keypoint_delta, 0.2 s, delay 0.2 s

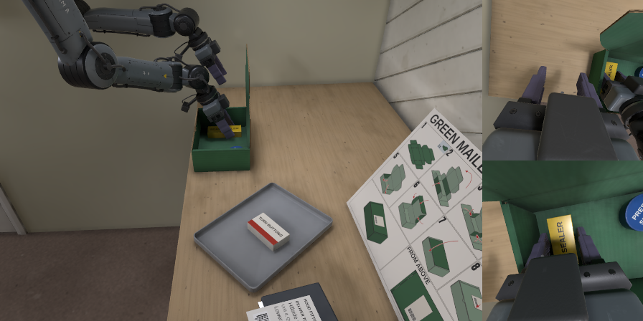R -55 612 1004, 45 89 1, 2 0 -100, 52. L -80 493 1158, 47 88 1, 1 0 -100, 57. Base. Camera 1455, -2 59 80, 100 3 0

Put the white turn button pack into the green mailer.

R500474500 B500500500
